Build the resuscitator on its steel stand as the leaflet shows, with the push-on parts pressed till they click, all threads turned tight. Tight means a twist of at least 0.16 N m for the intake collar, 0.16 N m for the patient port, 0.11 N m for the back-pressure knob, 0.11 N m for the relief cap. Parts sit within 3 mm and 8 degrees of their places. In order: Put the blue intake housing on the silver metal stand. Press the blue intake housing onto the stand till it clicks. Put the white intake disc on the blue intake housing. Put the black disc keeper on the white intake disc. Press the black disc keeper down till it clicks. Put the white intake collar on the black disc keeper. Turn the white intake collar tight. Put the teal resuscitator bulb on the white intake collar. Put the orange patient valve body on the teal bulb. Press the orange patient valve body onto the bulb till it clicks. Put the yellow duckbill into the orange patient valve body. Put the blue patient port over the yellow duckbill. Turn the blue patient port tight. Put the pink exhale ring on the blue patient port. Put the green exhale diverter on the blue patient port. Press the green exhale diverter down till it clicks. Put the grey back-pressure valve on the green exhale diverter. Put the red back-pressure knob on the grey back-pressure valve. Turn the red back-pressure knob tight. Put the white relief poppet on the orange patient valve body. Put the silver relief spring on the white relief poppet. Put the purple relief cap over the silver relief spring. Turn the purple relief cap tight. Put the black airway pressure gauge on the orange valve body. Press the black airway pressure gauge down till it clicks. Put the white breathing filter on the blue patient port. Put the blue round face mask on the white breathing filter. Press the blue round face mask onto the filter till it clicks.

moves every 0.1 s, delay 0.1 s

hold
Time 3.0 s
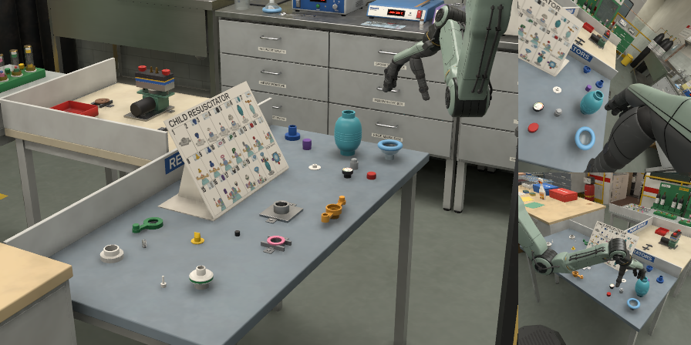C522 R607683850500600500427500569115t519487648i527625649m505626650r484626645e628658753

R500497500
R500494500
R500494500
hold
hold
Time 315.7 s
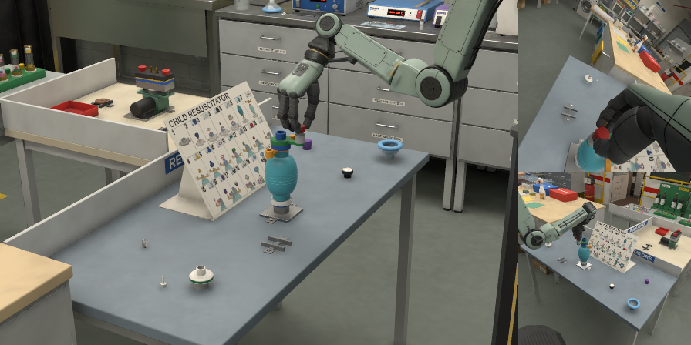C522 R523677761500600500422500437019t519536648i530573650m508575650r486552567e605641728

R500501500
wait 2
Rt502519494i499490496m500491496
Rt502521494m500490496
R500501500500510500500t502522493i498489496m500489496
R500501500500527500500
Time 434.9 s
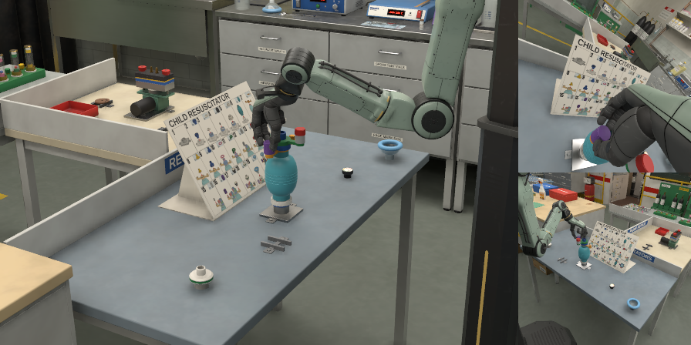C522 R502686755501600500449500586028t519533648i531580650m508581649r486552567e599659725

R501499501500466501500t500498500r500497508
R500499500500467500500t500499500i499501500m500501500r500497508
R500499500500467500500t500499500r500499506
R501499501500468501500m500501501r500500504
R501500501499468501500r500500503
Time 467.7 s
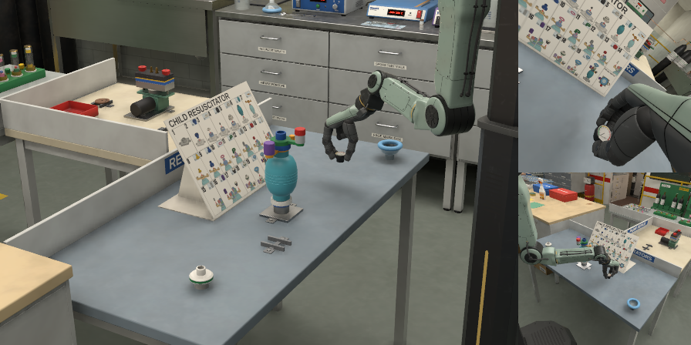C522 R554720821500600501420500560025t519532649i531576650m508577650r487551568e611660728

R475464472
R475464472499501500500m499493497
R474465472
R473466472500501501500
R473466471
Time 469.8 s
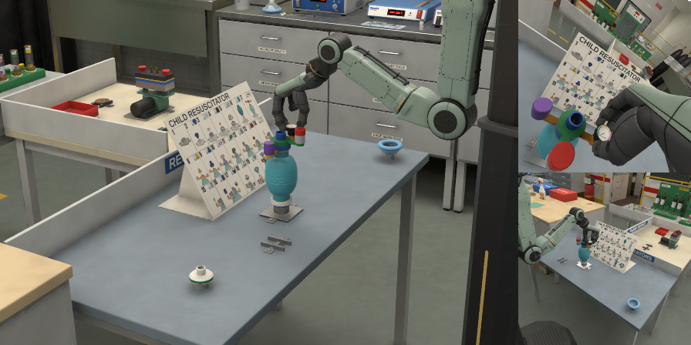C522 R517685781500600500422500563025t519532649i532576650m508577650r487552567e612660724

R501504500
R500504500
R500504500
hold
hold
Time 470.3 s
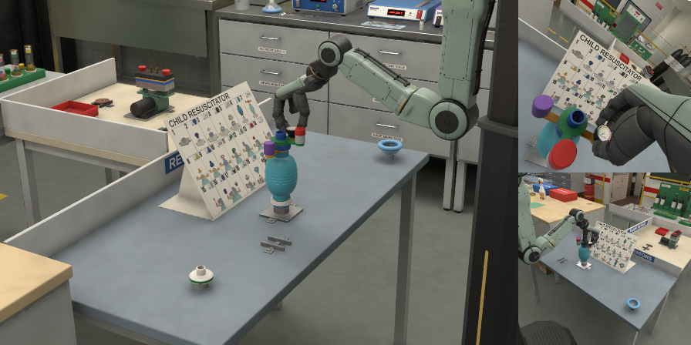C522 R518687781500600500422500563025t519532649i532576650m508577650r487552567e613660724

hold
R500503500
R500505500t501512497i498493498m500495498
Rt500504499i499498499m500498499
R500501500t500499500i500501500m500501500
hold
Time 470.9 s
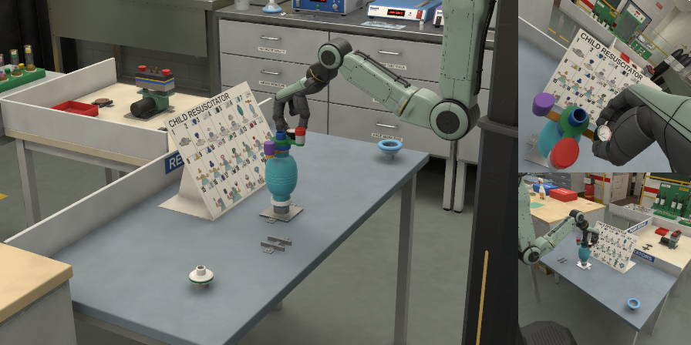C522 R518688781500600500422500563026t519531649i531576650m508577650r487552567e613660723

Rt500499500i500501500m500501500
Ri500501500m500501500
Rt500497500i500503500m500503500
Rt500495500i500507500m500506500r500498503
Rt500496500m500505500r500497507
Rt500499500m500503500r500497509
R500499500t500502500i499501499r500498508
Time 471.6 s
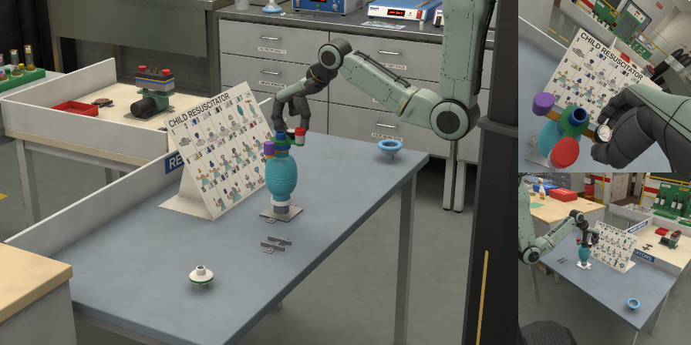C522 R518689781500600500422500563039t519526649i531584651m508584650r487549572e613660723

R500495500r500500505
R500490500r500500503
R500489500t500501500r500500502
R499489501
R495492505
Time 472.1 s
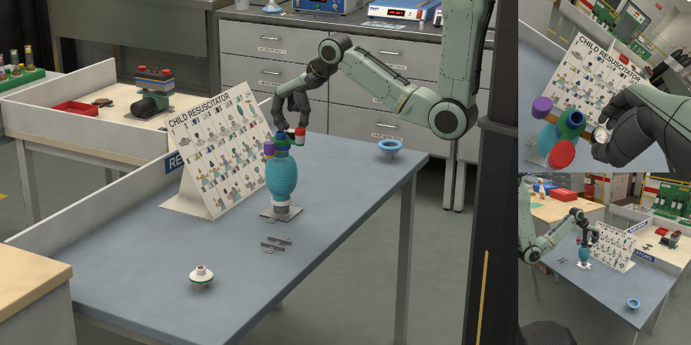C522 R518685781499600500422500563037t519528649i530584650m508584650r487548579e612660724

R491495509
R488498511
R489500511
R493501507
R498502502
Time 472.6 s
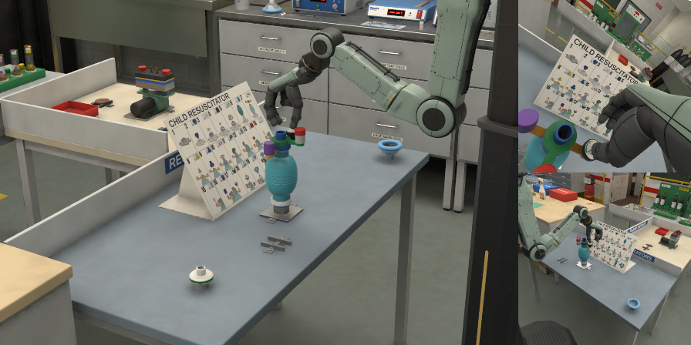C522 R513683786500600500422500563037t519528649i530584650m508584650r487548580e606660728

R500502499
R501503499
R501506499
R501509499
R501513498500500499500
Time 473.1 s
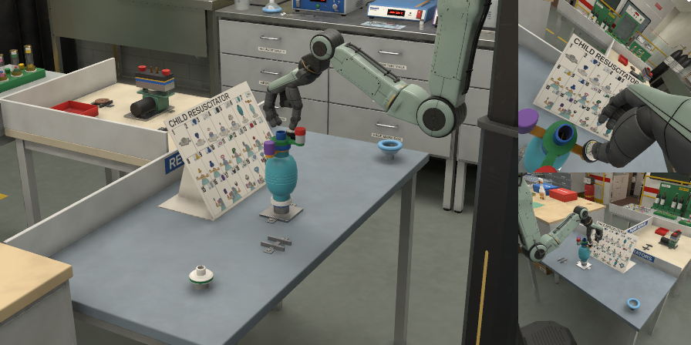C522 R513684786499600500422500563036t519529648i530584650m508584650r487548580e606660728

R501516498
R501519498t502498501
R501521498
R501522498t503496502
Rt504495503
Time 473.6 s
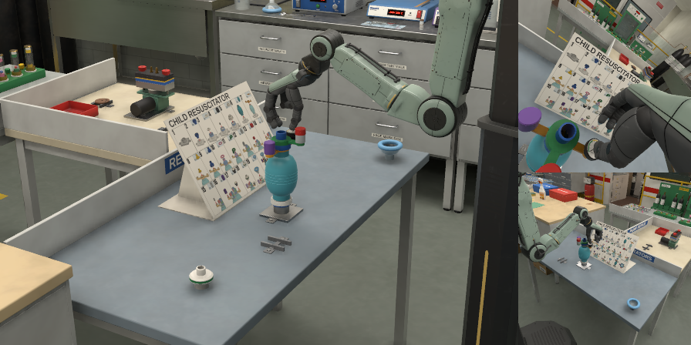C522 R513684785500600499422501563033t517532647i530584650m508584650r487548580e606659728

Rt504494503
Rt505493503
R500521499t505492503
R500516500t506491503
R500511500
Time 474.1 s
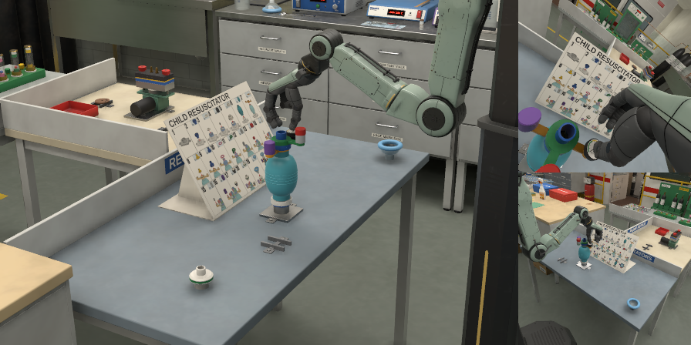C522 R513684786501600499422502563034t518531648i530584650m508584650r487548580e605659729

R500506500t505491502
R500502500t505490501i500501500m500501500
R500497499t504491501
R501493499
R501494500t498501499
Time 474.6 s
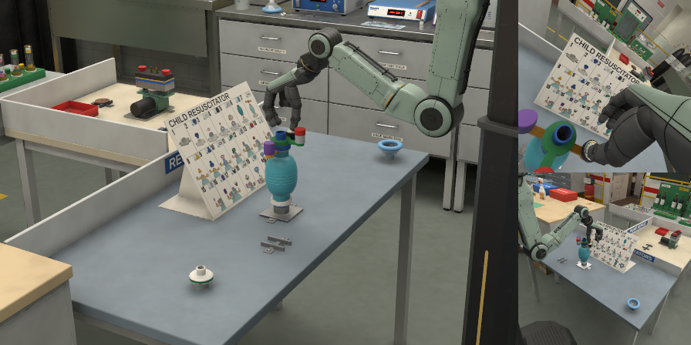C522 R513682786501600499422501563045t524521650i530585650m508585650r487548580e605660729

Rt496505499
R500500500t496506499
hold
R500498499t499503499m500499500
R499490498t500504499
